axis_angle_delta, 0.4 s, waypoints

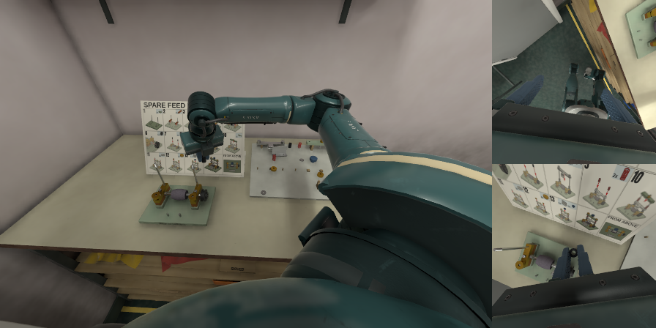R 513 -244 997, 41 -8 -91, -21 -98 -1, 14. L 305 177 1165, 0 0 -100, 0 -100 0, 110. Base. Head -42 40. Camera 93 -57 1332, 57 -51 -64, -67 -74 0

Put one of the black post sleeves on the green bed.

right position: 6.2 13.5 3.2; rotation: -0.08 -0.19 -0.98 2.5; gripper: 0.0
left position: 0.0 0.0 0.0; rotation: -0.91 0.31 0.26 0.1
base: 0.0 0.0 0.0
head: 0.1 0.0
